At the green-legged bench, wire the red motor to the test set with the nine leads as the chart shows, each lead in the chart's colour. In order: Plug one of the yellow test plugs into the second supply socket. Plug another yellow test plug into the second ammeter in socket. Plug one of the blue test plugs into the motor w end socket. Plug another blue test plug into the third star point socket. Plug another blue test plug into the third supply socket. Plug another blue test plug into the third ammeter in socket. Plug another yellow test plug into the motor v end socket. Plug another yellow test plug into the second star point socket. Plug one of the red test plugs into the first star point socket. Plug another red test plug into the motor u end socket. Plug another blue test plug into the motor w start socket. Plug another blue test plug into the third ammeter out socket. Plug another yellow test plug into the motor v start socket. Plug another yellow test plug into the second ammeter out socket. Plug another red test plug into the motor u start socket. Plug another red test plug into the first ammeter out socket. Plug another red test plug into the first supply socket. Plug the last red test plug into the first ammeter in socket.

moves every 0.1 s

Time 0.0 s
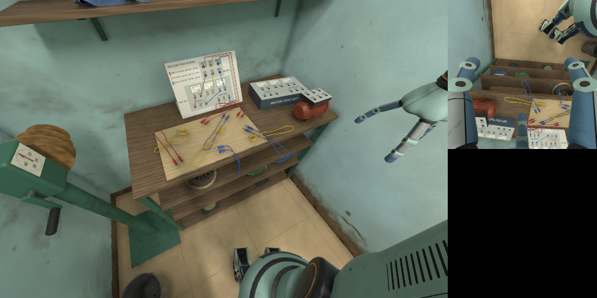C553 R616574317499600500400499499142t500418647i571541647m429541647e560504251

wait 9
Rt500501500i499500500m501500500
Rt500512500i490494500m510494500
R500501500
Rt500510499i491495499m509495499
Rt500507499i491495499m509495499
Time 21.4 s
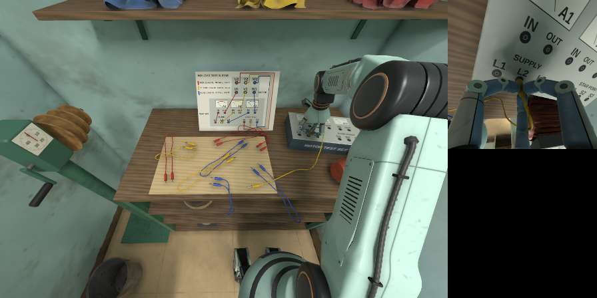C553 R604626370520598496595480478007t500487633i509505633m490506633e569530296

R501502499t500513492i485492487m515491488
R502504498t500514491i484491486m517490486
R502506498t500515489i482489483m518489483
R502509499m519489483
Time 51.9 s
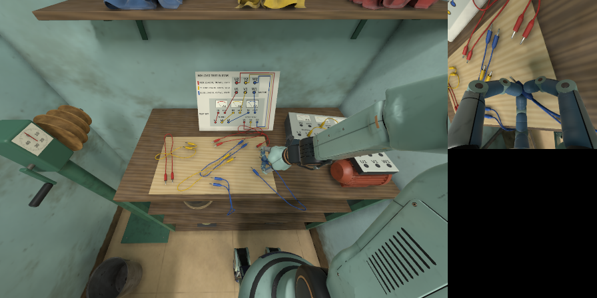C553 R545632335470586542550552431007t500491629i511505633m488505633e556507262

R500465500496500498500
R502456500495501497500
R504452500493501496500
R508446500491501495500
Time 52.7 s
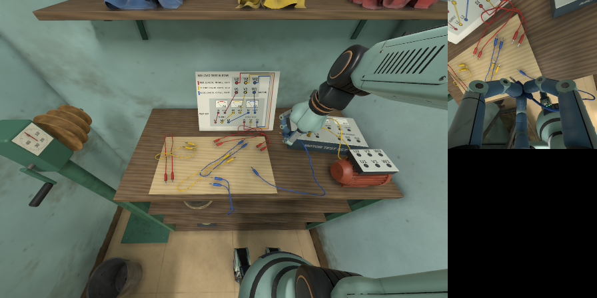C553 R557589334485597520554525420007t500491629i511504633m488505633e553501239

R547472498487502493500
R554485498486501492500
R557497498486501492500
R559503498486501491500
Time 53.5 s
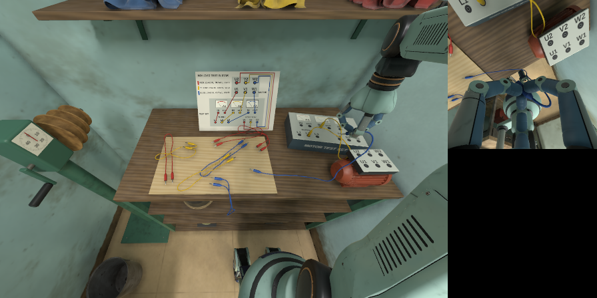C553 R607585330509598481550479416007t500491629i511505633m488505633e563508263

R559505497487500491500
R559507498488500491500
R558508497489501492500
R558512497489501493500
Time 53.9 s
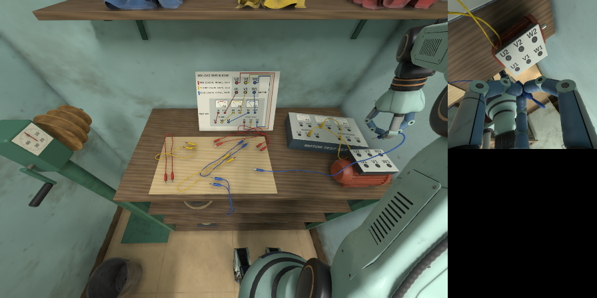C553 R633587328519591464545460420007t500491629i511505633m488505633e574516276

R556519498490500493500
R547527498491500494500
R534533498493500495500i490498493
R519532499495500496500
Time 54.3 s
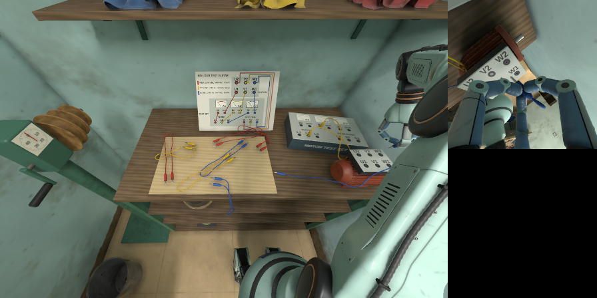C553 R650596327525585454541448425007t500491629i511505633m488505633e585526286

R508527500
R502518500499499499500
R500508500
hold
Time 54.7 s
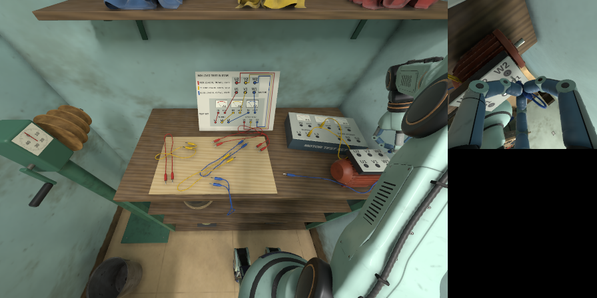C553 R653604327528583452540445427007t500491629i511505633m488505633e587529288

hold
hold
R500502500
R499504500
R499505501
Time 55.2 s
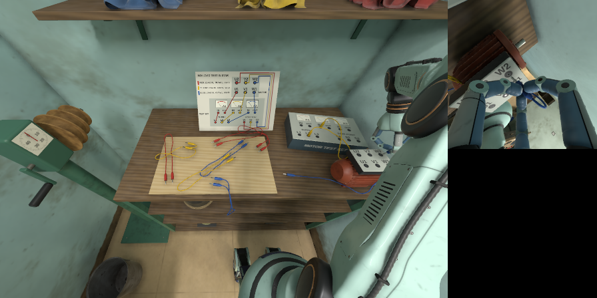C553 R653605327528583452540445427007t500491629i511505633m488505633e587530289

R499505501
R500505501
R500505500
hold
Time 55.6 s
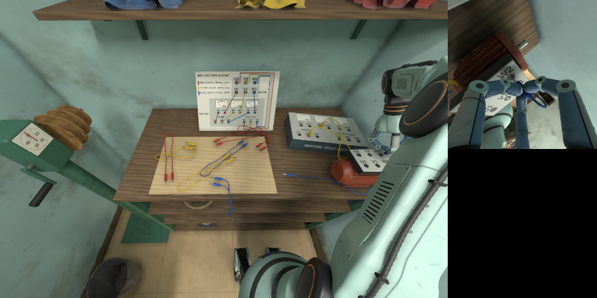C553 R652607327527583452540445427007t500491629i511505633m488505633e587530289

hold
Rm509496493
R499500502t500503499i486496490m513494490
R498499504
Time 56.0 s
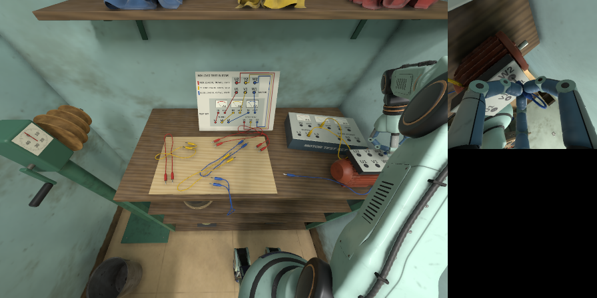C553 R652607328527584452540445427007t500491629i511505633m488505633e587530289

R497499505m513494489
R497500505i486496489
R498501505
R499503503
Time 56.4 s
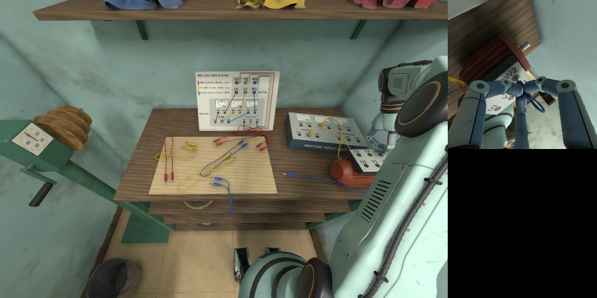C553 R651607330528583452540445427007t500492629i511505633m487505632e587531290

R500506501i486496490m514495490
R500507500
R500508500
R500507500
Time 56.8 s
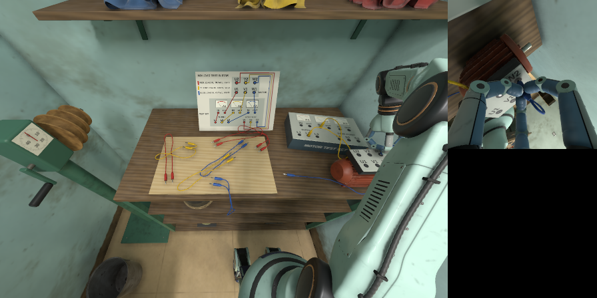C553 R651609330528583452540445427006t500492629i511505633m487505632e587532291

hold
hold
R500500501
Rm515495489
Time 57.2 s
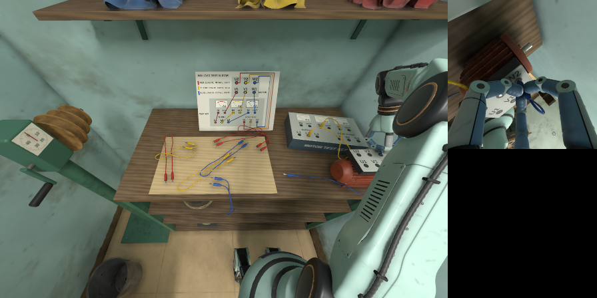C553 R651609330528583452540445427006t500492629i511505633m487505633e587532291

hold
Rm515496489
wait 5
Rt500501500i492497495m509498495
R500502500t500501500i499500500m501500500
R500503500t500498500i502501500m498501500
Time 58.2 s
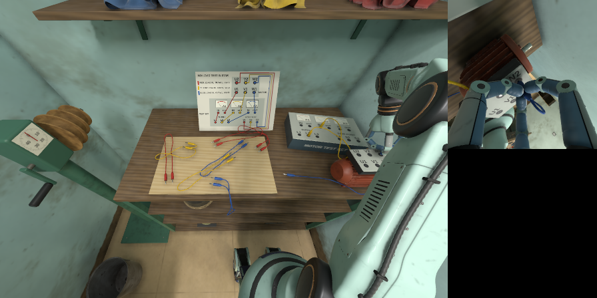C553 R651610330528583452540445427007t500493629i511506633m487506633e587532291

Rt500495500i503502500m496502500
Rt500492501i505503500m495503500
Rt500493502i505503500m497503500
Rt500494503i503502500m500502500
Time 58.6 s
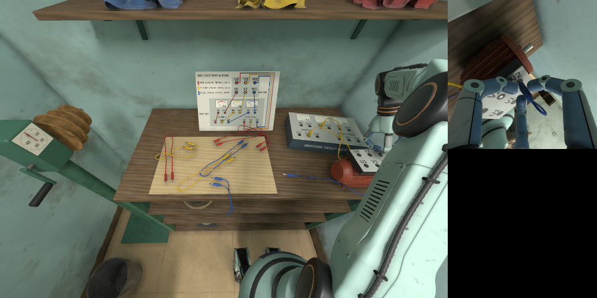C553 R651610330528583452540445427018t500485630i516508633m483508633e587532291

Ri501501500
R501499500502500501500
R501497499505500503500t500499501
R501496498509500506500
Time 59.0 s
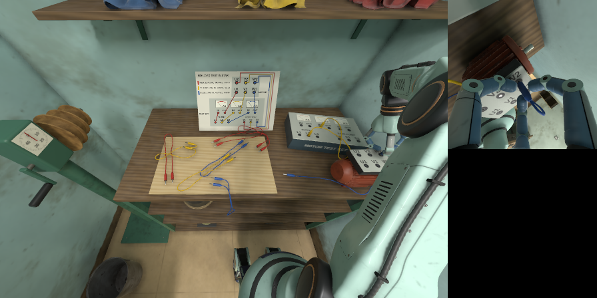C553 R651609330525587457541450424021t500482633i517509633m484509633e587531290

R502496497514500508500
R502497496516500509500
R502497496517500510500
R502497497514500509500
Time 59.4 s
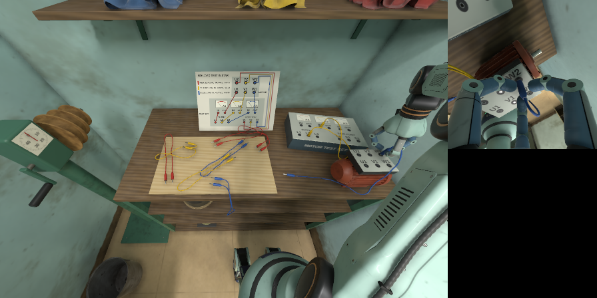C553 R652609329514596476546472416021t500482633i516509633m484509633e588524281

R501498499507500504500
R500500501502500501500
hold
hold
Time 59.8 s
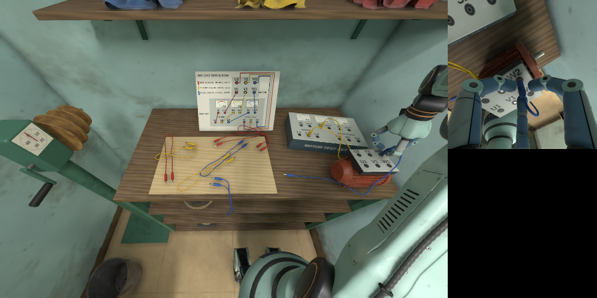C553 R652608329510598482547480414021t500482633i517509633m484509633e588523279

Rt500505500i495498500m504498500
R500500499
Rt500505500i495497500m505498500
Rt500505500i495497500m505497500
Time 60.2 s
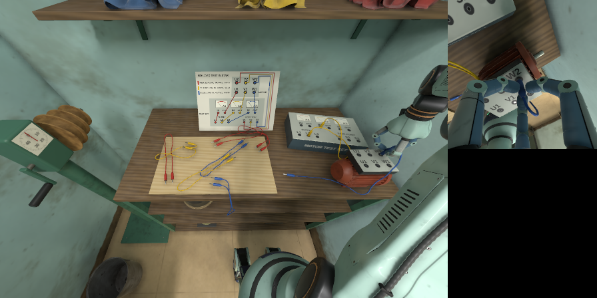C553 R652608329510598482547480414011t500487633i512507633m488507633e588523279

Ri495497500
Rt500499499i497498499m500500499
Rt500505496i493496494m507495494
Rt500510492i487493488m514492488
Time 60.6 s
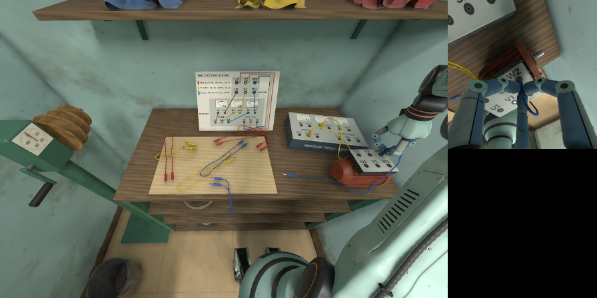C553 R652608329510598482547480414008t500487633i509505633m489506633e588523279

Rt500511493i487493489
Rt500511492i487493489m514492489
R501500499t500513491i485492487m515490487
R501502498t500514490i484491485m517489485
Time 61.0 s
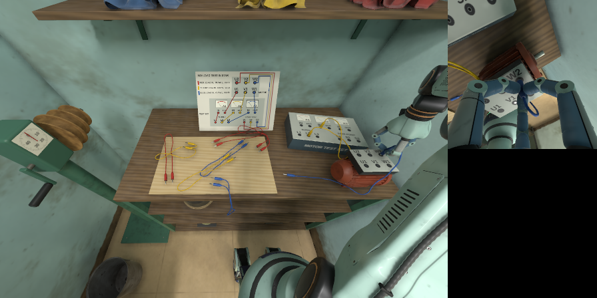C553 R652608329510598482547480414007t500488632i509505632m490506632e588523279

R501505497499501500500i483491485m518489485
R501507497
R501509498499500500500
R501510498
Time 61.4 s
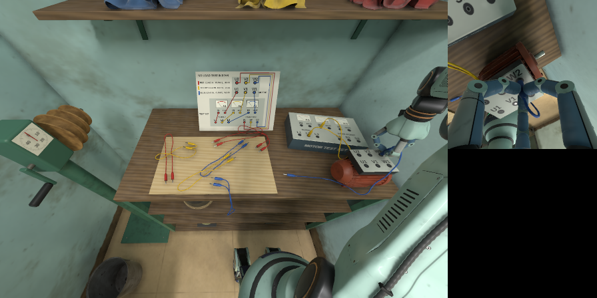C553 R652609329510598482547480414007t500488631i509505632m490507632e589523279

R501511497
R501511498
R501512497
R501514497
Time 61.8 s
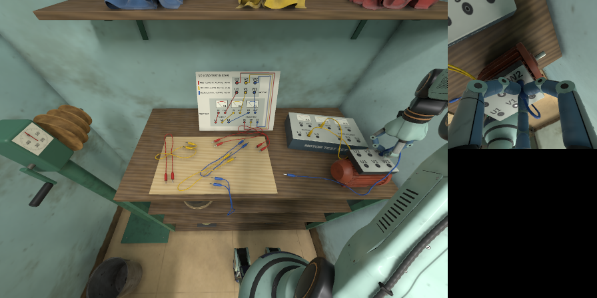C553 R652611329510598483547480414007t500488630i509506631m490508631e589523280

R501501500500500500500
hold
hold
R501502500
